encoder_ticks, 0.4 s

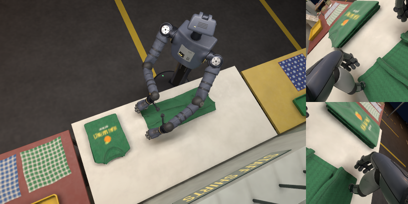R joints 46 1 -49 76 -1 -96 71, 620 -29 47, -1 1 -100, 88 -48 -1, 44, tips 15 17 124, 21 76 125, 4 76 126, -13 76 122, -28 79 109. L joints 59 15 -40 46 57 -61 -29, 723 153 46, -1 1 -100, -76 65 2, 44, tips 15 -17 125, 21 -76 125, 4 -76 125, -12 -77 122, -27 -78 110. Torso joints 692. Base. Camera 1067 207 1584, -34 -13 -93, -59 80 11
2571,2057,1492,2909,2040,957,2851,44,15,17,124,21,76,125,4,76,126,-13,76,122,-28,79,109,2718,2221,1592,2570,2702,1351,1719,44,15,-17,125,21,-76,125,4,-76,125,-12,-77,122,-27,-78,110,692,0,0,2048

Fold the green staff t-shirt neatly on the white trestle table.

2558,2052,1491,2881,2039,983,2854,44,15,17,125,21,77,126,4,76,126,-13,76,122,-28,79,109,2706,2213,1589,2549,2699,1367,1705,44,15,-17,125,21,-77,126,4,-76,125,-12,-77,121,-27,-78,110,692,0,0,2048
